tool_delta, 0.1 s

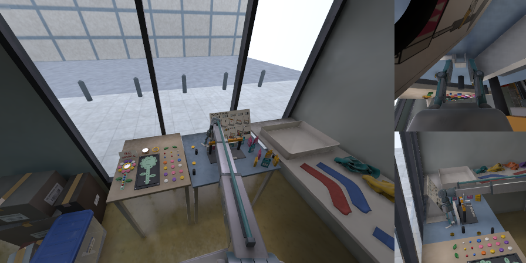R 94 829 918, -30 91 -28, 68 0 -73, 34. Base. Camera 823, 0 60 80, 100 0 0

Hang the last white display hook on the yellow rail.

R500501501500500500466 B500500500
